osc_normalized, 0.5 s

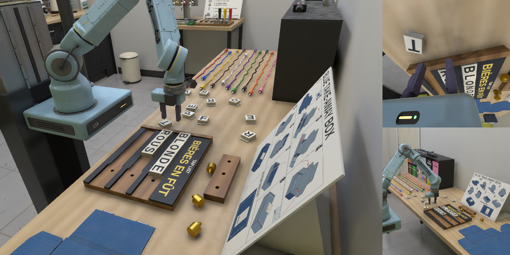R 511 -22 62, 0 0 -100, 100 -3 0, 42. Base. Camera 868 -736 473, -34 80 -49, 93 38 -4

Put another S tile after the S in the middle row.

[-0.022, 0.723, 0.001, -0.010, 0.003, -0.029, -0.16, 0.000, 0.000, 0.000]
